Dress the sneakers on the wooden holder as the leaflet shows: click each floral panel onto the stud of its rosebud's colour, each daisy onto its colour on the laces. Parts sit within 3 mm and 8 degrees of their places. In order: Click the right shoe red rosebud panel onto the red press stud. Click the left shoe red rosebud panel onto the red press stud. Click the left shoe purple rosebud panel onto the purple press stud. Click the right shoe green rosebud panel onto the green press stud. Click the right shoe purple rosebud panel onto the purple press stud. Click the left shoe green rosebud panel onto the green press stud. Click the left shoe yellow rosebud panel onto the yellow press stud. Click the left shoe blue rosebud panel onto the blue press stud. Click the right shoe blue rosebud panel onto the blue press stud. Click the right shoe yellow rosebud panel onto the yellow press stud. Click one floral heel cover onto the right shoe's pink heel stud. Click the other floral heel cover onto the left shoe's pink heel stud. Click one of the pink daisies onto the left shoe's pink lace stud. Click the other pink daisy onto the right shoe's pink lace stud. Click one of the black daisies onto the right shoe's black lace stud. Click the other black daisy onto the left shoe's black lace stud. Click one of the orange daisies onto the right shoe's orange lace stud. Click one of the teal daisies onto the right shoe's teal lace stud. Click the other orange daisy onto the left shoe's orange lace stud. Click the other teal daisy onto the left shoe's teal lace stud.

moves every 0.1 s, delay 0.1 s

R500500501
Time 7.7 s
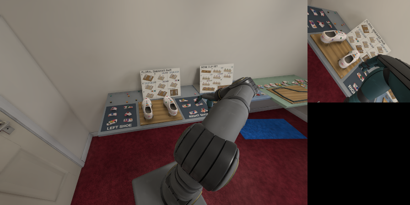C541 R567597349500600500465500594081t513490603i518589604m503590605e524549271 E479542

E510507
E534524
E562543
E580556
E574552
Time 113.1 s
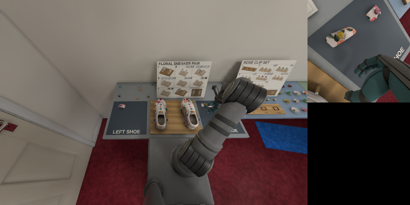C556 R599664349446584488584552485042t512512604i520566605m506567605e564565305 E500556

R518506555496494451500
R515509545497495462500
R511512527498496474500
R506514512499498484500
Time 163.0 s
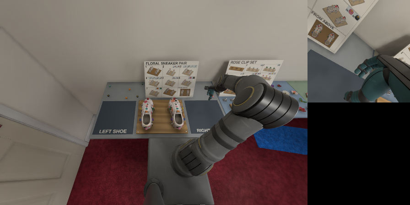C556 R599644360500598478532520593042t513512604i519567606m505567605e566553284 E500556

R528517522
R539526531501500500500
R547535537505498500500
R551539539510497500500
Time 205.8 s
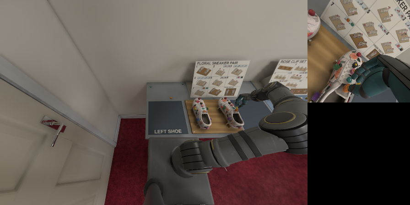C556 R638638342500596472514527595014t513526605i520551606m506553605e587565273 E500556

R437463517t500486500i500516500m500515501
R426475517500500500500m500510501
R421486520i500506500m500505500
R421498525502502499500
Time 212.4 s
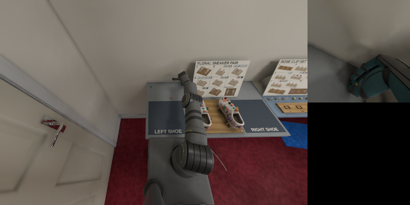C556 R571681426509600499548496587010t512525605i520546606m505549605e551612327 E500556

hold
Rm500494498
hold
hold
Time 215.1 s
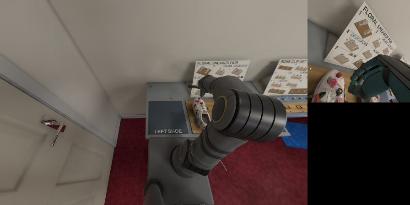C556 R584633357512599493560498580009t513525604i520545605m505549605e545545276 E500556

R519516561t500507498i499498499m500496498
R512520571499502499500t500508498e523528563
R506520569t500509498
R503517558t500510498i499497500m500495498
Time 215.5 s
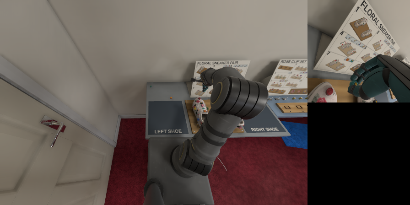C556 R590637373512599490562500579010t513525604i520545605m505549605e550551290 E500556

R500513545i499496499
R500507527
R499503513m500494497
Rt500508498i499497499m500495498
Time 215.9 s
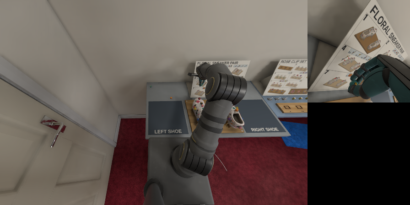C556 R591642389512599490562500578009t512525605i520545605m505549605e554560303 E500556

Rt500507498i499498499
hold
hold
hold
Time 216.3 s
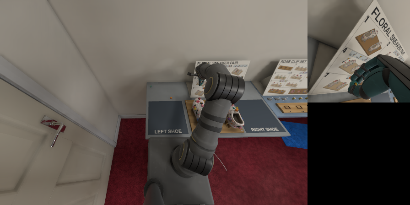C556 R591642390512599491562499578010t512525605i520545605m506549605e554560304 E500556

B500504501
B499516504
B499528507
B498532509
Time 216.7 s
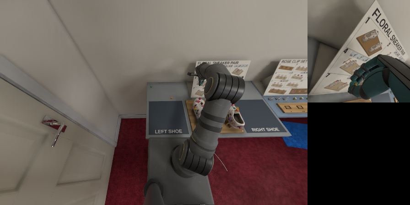C556 R590643390512599491562500578010t512525605i520545605m506549605e551561304 E500556

R498499501 B499524507
hold
hold
hold
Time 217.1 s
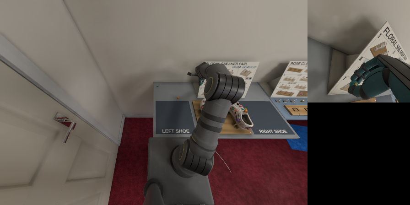C556 R591642390513599491562499578010t512525605i520545605m506549605e555561304 E500556

hold
hold
hold
hold
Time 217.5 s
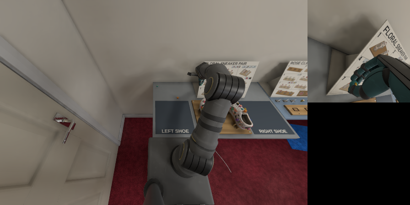C556 R591642390512599491562499578010t512525605i520545605m506549605e554561304 E500556

R511499493499501500500
R523499485499503500500
R540497473498507499500
R552496464496510499500
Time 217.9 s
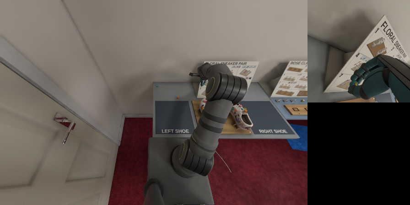C556 R597642386512599490565500576010t512525605i520545605m506549605e556560302 E500556

R561495458494513498500
R566495455494516498500
R568495454493518498500
R569495453493518498500t501509498
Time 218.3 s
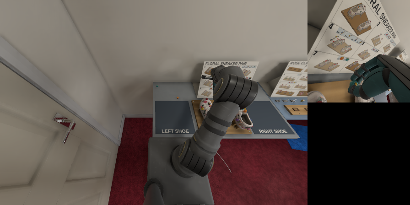C556 R615640373512598482575503566010t512525605i520545605m506549605e559559299 E500556

R569495453492518498500m499494497
R569495454493518498500t501510497i500497499
R568496454493517497500
R564497456494515498500
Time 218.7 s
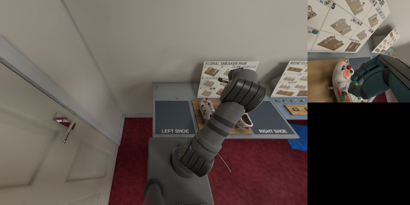C556 R641639355508595471588506546009t512525605i520545605m505549605e568562298 E500556

R551504464495511498500
R534511475497508499500t500509498e519514500
R518519487498505499500t500508498
R508521494499503499500t500507499i499498500m500495498
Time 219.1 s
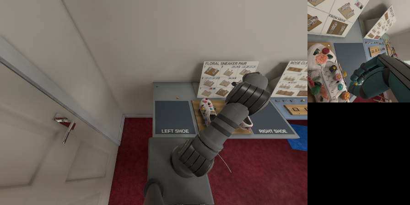C556 R655641345506594466593507536009t512525605i520545605m505549605e575567299 E500556

R502516498499502499500t500507498
hold
R499502500
hold
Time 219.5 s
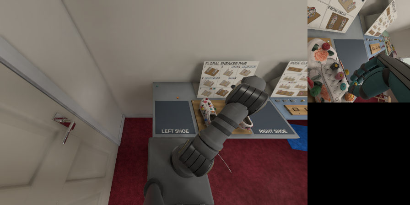C556 R656645344506593465594507534010t512525605i520546606m505549605e576569300 E500556

hold
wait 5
R499507500500502499500
R499514499500505498500
R499517499
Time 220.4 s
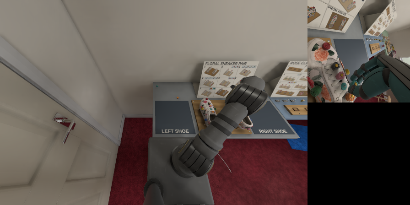C556 R655647344506593465595506532010t512525605i520545606m505549605e576570301 E500556

R500513498
R500509498
R500506498
R499505499
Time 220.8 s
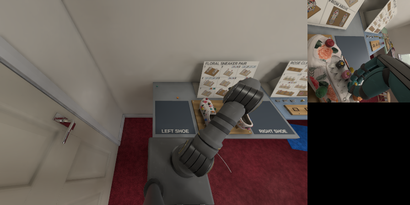C556 R656651343506593464595505530010t512525605i520545606m505549605e576571302 E500556

R499504499
R499503499
Rt500508498i499497498
Ri499496498m500494498
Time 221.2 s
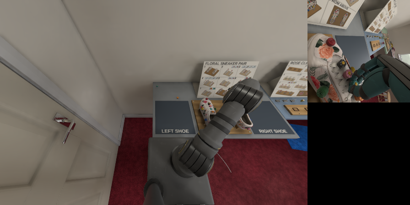C556 R656652343507593465595505530009t512525604i520545606m505549605e576571302 E500556

Rt500509497
Rt500509498
Rt500511497i499495499m500492497
R500503500500501500500t501518494i498492497m500489495
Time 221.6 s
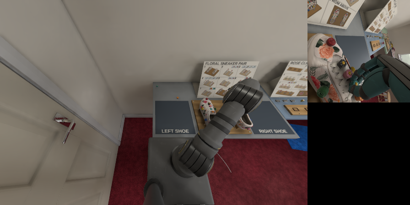C556 R656652343507593465595505530009t512526604i520545605m505550605e576571302 E500556

R500505499t502521492i498490496m500487494
R500506499t502522492
R500507498i498492497
R499508498i498493497
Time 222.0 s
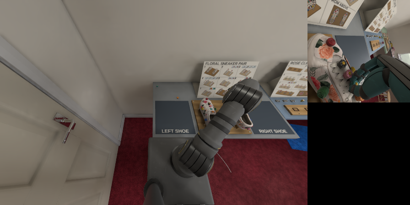C556 R656652343507593465596504529007t511526604i520543605m507549605e576572303 E500556

R499509498
hold
hold
R499505499
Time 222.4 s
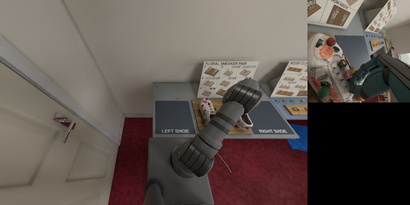C556 R656653343507593465596504529007t511527604i520542605m507549605e576572303 E500556

R499502500
R499499501t504521492i498494497
R499497501
hold
Rm497486493
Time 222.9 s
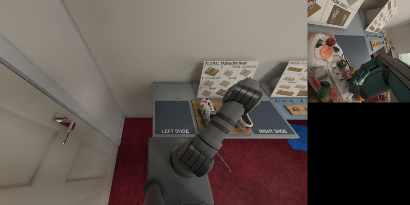C556 R655652343506593464596505529007t512527604i519543605m507550606e576572303 E500556

hold
hold
hold
R500497501t502511497i500497499m501492497
R500494502t501500500i501500500m501500500
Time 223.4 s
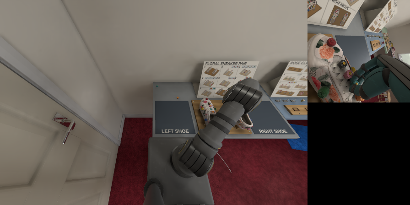C556 R655652343506593465596505529007t511527604i519543605m502550605e576572303 E500556

R498486504t500499500i500501500m501501500
R494478507t500499500i500502500m500502500
R484476512t499498500i500502500m500502500
R471482516499499501500t500494500i500511500m500506500
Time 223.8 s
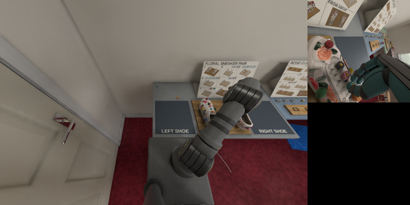C556 R655647345506593465596504529010t512526604i520545605m503551606e574570302 E500556

R453490523497494506500t501489500i500516500m501511499
R439497527494487512500t501487500i500519500m502514499
R433500529492477519500t501491500
R434502528491468525500i500508500
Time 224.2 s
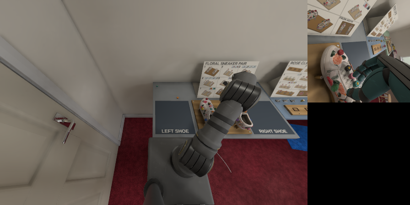C556 R639644352502592462592513537035t512515604i520561605m504563605e569565302 E500556

R439503526492461528500
R443503524494456528500e515502491
R445503523498453527500e518504490
R446503522501451526500
